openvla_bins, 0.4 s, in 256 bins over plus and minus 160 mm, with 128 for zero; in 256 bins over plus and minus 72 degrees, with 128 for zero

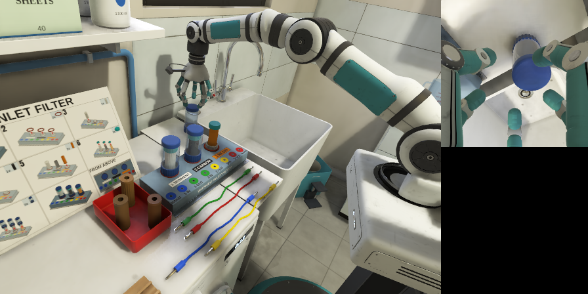R -108 -185 1016, -14 82 56, 56 -40 73, 72, tips 0 -44 146, 42 -13 146, 25 36 146, -26 36 146, -42 -14 147. Base. Camera 599, 14 -81 -57

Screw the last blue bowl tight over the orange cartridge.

126 124 143 128 128 128 116 128 128 128 128 128 128 128 128 128 128 128 128 128 128 128 128 128 128
